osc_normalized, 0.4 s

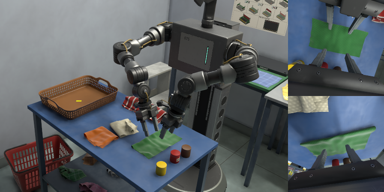R 550 83 54, 0 43 -90, -100 0 0, 60. L 550 173 89, 0 -26 -97, -100 1 0, 60. Base. Camera 1591 918 947, -67 -58 -47, -68 73 7

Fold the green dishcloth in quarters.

[-0.012, 0.015, -0.099, 0.000, 0.000, 0.000, -0.10, -0.013, -0.106, -0.276, 0.000, 0.000, 0.000, -0.09, 0.000, 0.000, 0.000]
